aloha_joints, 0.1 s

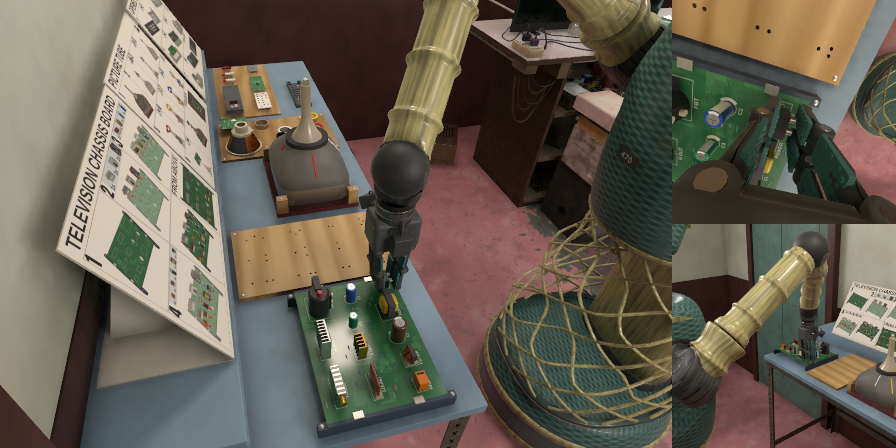R joints 127 -3 39 94 -40 -47 142, 722 129 51, 1 0 -100, -100 -10 -1, 19. Torso joints 518. Camera 913 667 658, -13 -75 -65, -99 16 2
[2.225, -0.051, 0.675, 1.632, -0.700, -0.826, 2.474, 0.17, 0.518]

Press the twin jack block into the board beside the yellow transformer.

[2.224, -0.052, 0.673, 1.632, -0.700, -0.825, 2.477, 0.00, 0.518]
